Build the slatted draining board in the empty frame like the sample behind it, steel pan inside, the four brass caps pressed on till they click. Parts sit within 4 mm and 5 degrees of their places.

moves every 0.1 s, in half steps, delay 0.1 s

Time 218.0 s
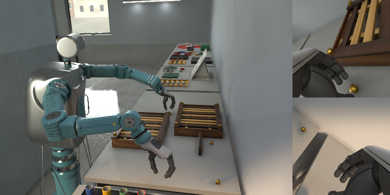C519 R509644438500600502590501456028t515525624i524568625m506568625e416603460 L531663649500600500416500445029t515475625i524431625m506431626e451603678

R509498485498500500500
hold
hold
L502504502
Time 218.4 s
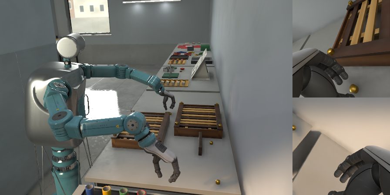C519 R510643436500600501590500456028t515525624i524568625m506568625e418603461 L530663649500600500416500445029t515475625i524431625m506431626e451603678

L509516508
L513530515
L512540512
L507540505
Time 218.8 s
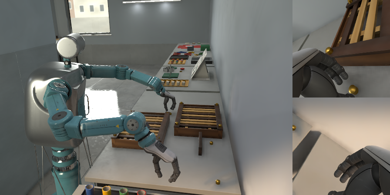C519 R510643436500600501590500456028t515525624i524568625m506568625e418603461 L532667651500600500417500445029t515475625i524431625m506431626e451606677

L502532500502500500500
L500522500e503504493
hold
hold
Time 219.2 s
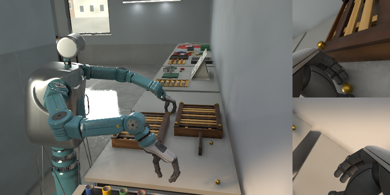C519 R510643436500600501590500456028t515525624i524568625m506568625e418603460 L533673651500600501417500445029t515475625i524431625m506431626e451608675

hold
Lt500494500i500504500m500506500
hold
Lt500493499i500504500m500506499
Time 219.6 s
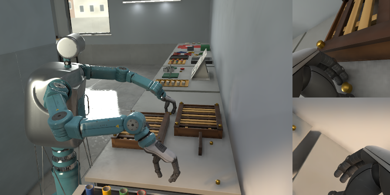C519 R510643436500600501590500456028t515525624i524568625m506568625e418603460 L533673651500600501416500445023t515473625i524434625m506435626e451608675

Lt500494499i500504500m500506499
Lt500495500i500504500m500505500
Li500504500m500504500
Lt500496500i500505500m500505500
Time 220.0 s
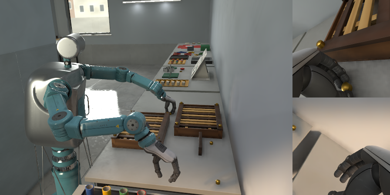C519 R510643436500600501590500456028t515525624i524568625m506568625e418603460 L533673651500600501416500445013t515468625i524439625m506441626e451608675

Lt500501500i500505500m500499500
Lt500498500i500501500m500501500
Lt501493498i500501499m500502498
L500504500t501489497i499502499m500505498
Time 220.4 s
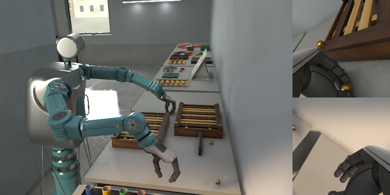C519 R510643436500600501590500456028t515525624i524568625m506568625e418603460 L533673651500600501417500445012t515467625i524440625m506441625e451608675

Lt501487496i499504498m500505498
L502500500i499505498
L502496500t501489497
L500490500m499505498
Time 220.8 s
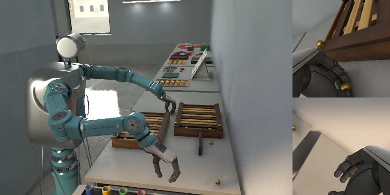C519 R510643436500600501590500456028t515525624i524568625m506568625e418603460 L533673651500600501417500445010t515466624i524440625m507441625e451608675

L500480500
L500472500
L500468500
L500474500
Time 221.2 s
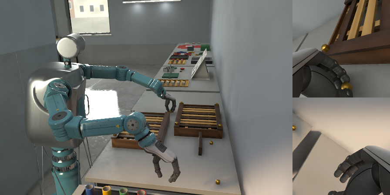C519 R510643436500600501590500456028t515525624i524568625m506568625e418603460 L533668651500600501417500445010t515466624i524440625m506442625e451606677

L500486500
hold
hold
L497492485500508502500
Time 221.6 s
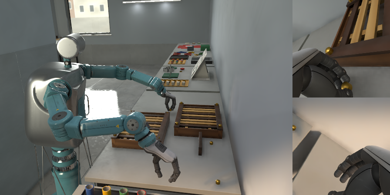C519 R510643436500600501590500456028t515525624i524568625m506568625e418603460 L533666651500600501416500445010t515466624i524440625m506442625e451605677

L492484470500518502500
L489478463498528500500
L488480465498532500500
L490480466500534500500
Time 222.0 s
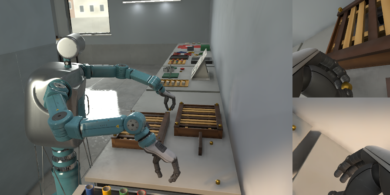C519 R510643436500600501590500456028t515525624i524568625m506568625e418603460 L531662644500600500408500461010t515466624i524440625m506442625e450603679

L491480464500536500500e496484511
L491480464500536500500
L490480466500534500500
L490480466498536500500
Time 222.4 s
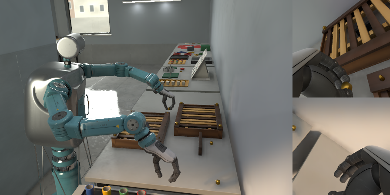C519 R510643436500600501590500456028t515525624i524568625m506568625e418603460 L529658637500600501401500486010t515466624i524440625m506442625e450600681

L489482463498536500500
L489484463500534500500
L491486464500532500500
L491492464498526502500
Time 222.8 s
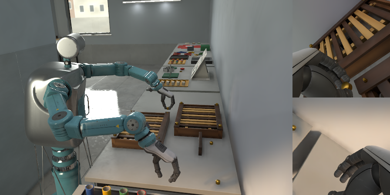C519 R510643436500600501590500456028t515525624i524568625m506568625e418603461 L527654629500600500401500512010t515466624i524440625m506442625e449600682

L490500468498516502500
L494502480500508500500
hold
hold
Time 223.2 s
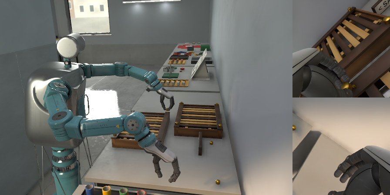C519 R510643436500600501590500456028t515525624i524568625m506568625e418603461 L525654624500600500402500520010t515466624i524440625m506442625e450600681

hold
L501504496
L500508492
L500508490
L501506494e503494494
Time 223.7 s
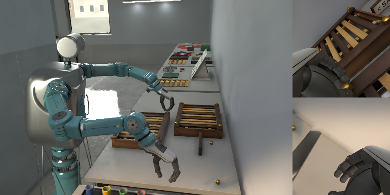C519 R510643436500600501590500456028t515525624i524568625m506568625e418603460 L525655623500600500402500520010t515466624i524440625m506442625e450601680

L501506496
L500506498
L500510500t500490497i499506498
L500508500
